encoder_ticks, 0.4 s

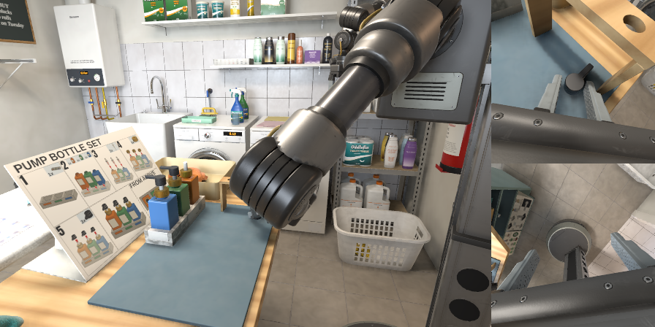R joints 135 53 -129 139 -71 16 -166, 369 -350 332, 0 0 -100, -42 -91 0, 110. L joints 27 54 -90 116 22 -34 48, 422 212 27, 67 -40 -63, -52 -86 0, 35. Torso joints 874. Base. Camera -2 883 453, 54 -78 -32, -82 -57 -1
3584,2656,583,3624,1239,2234,157,110,2350,2663,1025,3364,2301,1657,2592,35,874,0,0,2048

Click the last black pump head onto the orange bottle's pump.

3584,2656,583,3624,1239,2234,158,110,2351,2661,1025,3363,2301,1656,2592,15,874,0,0,2048
